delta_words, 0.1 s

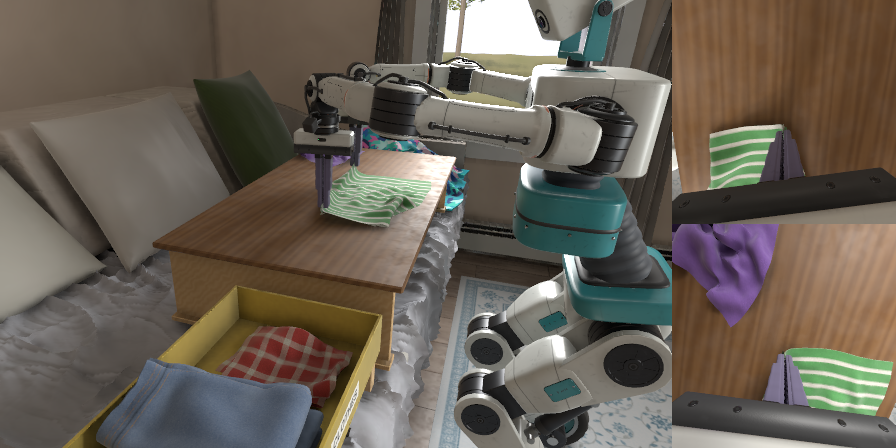R 65 381 1399, 0 100 0, 96 0 -27, 2. L -22 381 1039, 0 100 0, -98 0 18, 2. Base. Camera 1184, 1 39 92, 100 -2 0

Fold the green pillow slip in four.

R up 1 close 1 L up 1 close 1 B500500500
